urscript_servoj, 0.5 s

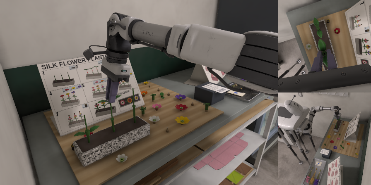R joints -103 109 81 97 82 91 98, 567 442 196, 7 23 -97, 100 -7 6, 14. Torso joints 616. Base. Camera 73 671 443, 75 -52 -40, -58 -81 -4
servoj([-1.8007, 1.9109, 1.4125, 1.6933, 1.4387, 1.5884, 1.7088])
rq_move(222)
set_torso([0.616])
set_base([0.000, 0.000, 0.0000])

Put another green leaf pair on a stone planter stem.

servoj([-1.8078, 1.8534, 1.4792, 1.7503, 1.5053, 1.5246, 1.6719])
rq_move(228)
set_base([0.000, 0.000, 0.0001])
